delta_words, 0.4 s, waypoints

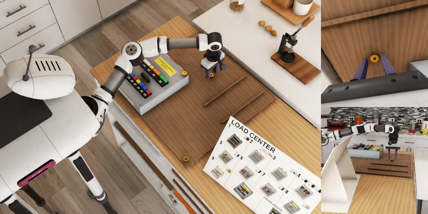R 161 1433 1107, 0 100 0, -76 0 -65, 39. Base. Camera 1476, -5 84 54, 100 6 0

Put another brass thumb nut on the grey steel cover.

R down 16 tipaway 0 close 39
